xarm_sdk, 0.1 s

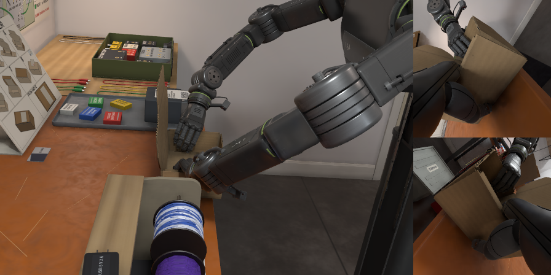R 484 -119 20, 31 12 -94, 4 99 14, 5, tips 13 32 103, 18 49 104, 3 50 105, -11 52 102, -23 53 92. L 489 93 14, 36 -26 -89, 4 96 -27, 5, tips 11 -31 103, 17 -47 104, 3 -49 105, -11 -51 101, -24 -54 93. Base. Camera 535 980 563, -8 -90 -42, -99 5 9
right.set_servo_cartesian([483.6, -118.7, 19.7, 171.7, 17.6, 175.2])
right.set_gripper_position(55)
right.move_thumb(12.9, 32.0, 103.1)
right.move_index(17.5, 49.5, 104.3)
right.move_middle(3.3, 50.3, 104.7)
right.move_ring(-10.8, 52.0, 101.8)
right.move_little(-22.9, 53.1, 91.7)
left.set_servo_cartesian([489.1, 93.4, 13.8, -163.4, 21.2, -176.2])
left.set_gripper_position(49)
left.move_thumb(10.9, -30.7, 103.4)
left.move_index(16.9, -47.2, 104.0)
left.move_middle(3.1, -48.8, 104.8)
left.move_ring(-10.5, -51.0, 101.4)
left.move_little(-24.3, -53.5, 92.6)
base.move(0.0, 0.0, 0.0)

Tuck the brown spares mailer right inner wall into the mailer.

right.set_servo_cartesian([485.7, -118.0, 13.5, 165.5, 22.0, 172.2])
right.set_gripper_position(0)
right.move_thumb(12.9, 38.0, 101.1)
right.move_index(17.5, 50.5, 104.3)
right.move_middle(3.3, 48.3, 103.7)
right.move_ring(-10.7, 50.7, 101.5)
right.move_little(-22.3, 52.4, 91.6)
left.set_servo_cartesian([488.7, 92.0, 12.1, -163.2, 21.0, -176.1])
left.set_gripper_position(0)
left.move_thumb(13.6, -50.3, 95.2)
left.move_index(16.7, -38.5, 100.3)
left.move_middle(3.7, -43.4, 102.3)
left.move_ring(-10.5, -48.1, 100.7)
left.move_little(-23.3, -49.4, 91.6)
base.move(0.0, -0.1, 0.0)
